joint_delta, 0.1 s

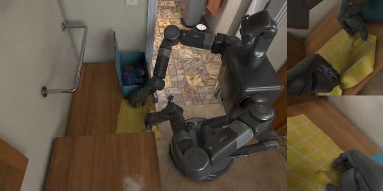R joints 97 22 -116 96 43 -60 92, 551 -50 17, 0 -2 -100, 100 7 0, 43, tips 15 18 124, 21 76 125, 4 76 125, -13 76 122, -28 77 109. L joints 86 37 -105 117 33 -71 89, 470 89 25, 0 0 -100, -99 12 0, 0, tips 15 -44 124, 19 -56 127, 4 -50 126, -13 -47 122, -28 -49 109. Torso joints 197. Base. Camera 544 628 1021, -2 -60 -80, -100 -1 3

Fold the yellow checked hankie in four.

R495499499496496502501500t500500500i500500500m500500500r501500500l500499500 Lt503474488i501521492m501509496r500500500l500500500 B500500500
